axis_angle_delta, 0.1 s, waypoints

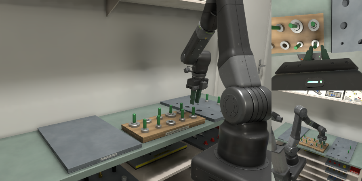R 407 -238 113, 11 -1 -99, -9 -100 0, 27. Base. Camera -213 694 420, 74 -64 -23, -65 -76 0

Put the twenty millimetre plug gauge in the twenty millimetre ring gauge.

position: 1.1 -8.5 0.9; rotation: -0.46 0.89 -0.02 0.7; gripper: 2.9
base: 0.0 0.1 0.0
